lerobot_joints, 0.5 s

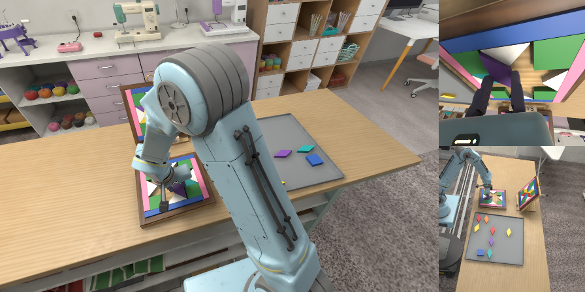R joints -29 28 5 123 -39 34 47, 440 196 915, 15 -15 -98, -4 99 -15, 33. Torso joints 516. Base. Head -17 45. Camera 18 161 1506, 68 -21 -71, -29 -96 0
{"j1.pos": -28.6, "j2.pos": 28.2, "j3.pos": 5.0, "j4.pos": 122.8, "j5.pos": -38.5, "j6.pos": 34.3, "j7.pos": 47.4, "grip.pos": 46, "t1.pos": 516.1, "forward.pos": 0.0, "left.pos": 0.0, "turn_left.pos": 0.0, "pan.pos": -17.0, "tilt.pos": 44.9}

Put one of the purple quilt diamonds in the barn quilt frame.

{"j1.pos": -27.6, "j2.pos": 28.4, "j3.pos": 6.1, "j4.pos": 122.4, "j5.pos": -37.6, "j6.pos": 35.1, "j7.pos": 45.9, "grip.pos": 33, "t1.pos": 516.1, "forward.pos": 0.0, "left.pos": 0.1, "turn_left.pos": 0.0, "pan.pos": -17.1, "tilt.pos": 44.9}
